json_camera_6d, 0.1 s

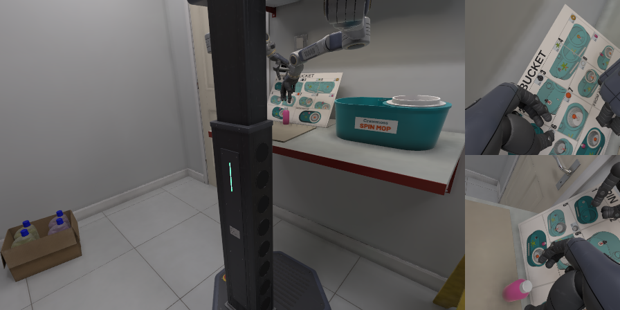R 294 -301 1328, 6 94 35, -14 -34 93, 66, tips 15 6 124, 24 87 125, 6 87 125, -10 40 66, -22 39 59. L 288 -450 1417, 6 93 35, -98 12 -14, 12, tips 15 -33 124, 23 -60 126, 6 -60 125, -10 -40 66, -22 -39 60. Base. Camera 1203, -6 -94 -35
{"right": {"position": [0.294, -0.301, 1.328], "rotation": [-0.989, 0.102, -0.110, -0.139, -0.338, 0.931], "gripper": 0.066, "thumb": [0.015, 0.006, 0.124], "index": [0.024, 0.087, 0.125], "middle": [0.006, 0.087, 0.125], "ring": [-0.010, 0.040, 0.066], "little": [-0.022, 0.039, 0.059]}, "left": {"position": [0.288, -0.450, 1.417], "rotation": [0.173, 0.339, -0.925, -0.983, 0.119, -0.140], "gripper": 0.012, "thumb": [0.015, -0.033, 0.124], "index": [0.023, -0.060, 0.126], "middle": [0.006, -0.060, 0.125], "ring": [-0.010, -0.040, 0.066], "little": [-0.022, -0.039, 0.060]}, "base": [0.000, 0.000, 0.000]}

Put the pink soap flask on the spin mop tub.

{"right": {"position": [0.294, -0.276, 1.337], "rotation": [-0.989, 0.107, -0.099, -0.130, -0.338, 0.932], "gripper": 0.055, "thumb": [0.014, 0.012, 0.124], "index": [0.024, 0.082, 0.125], "middle": [0.006, 0.082, 0.125], "ring": [-0.010, 0.040, 0.066], "little": [-0.021, 0.038, 0.059]}, "left": {"position": [0.288, -0.450, 1.417], "rotation": [0.173, 0.339, -0.925, -0.983, 0.120, -0.140], "gripper": 0.013, "thumb": [0.015, -0.033, 0.124], "index": [0.023, -0.060, 0.126], "middle": [0.006, -0.061, 0.126], "ring": [-0.010, -0.040, 0.066], "little": [-0.021, -0.039, 0.060]}, "base": [0.000, 0.000, 0.000]}
